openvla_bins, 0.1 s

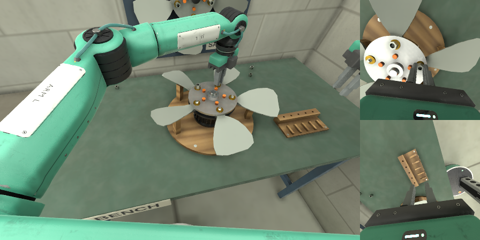R 496 -98 504, -1 64 77, -3 77 -64, 26. L 152 -155 651, 0 64 77, 71 -54 45, 16. Base. Head 3 50. Camera 532, 0 -64 -77

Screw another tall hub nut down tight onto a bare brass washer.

128 128 128 128 128 128 61 128 128 128 128 156 163 0 128 128 128 128 128
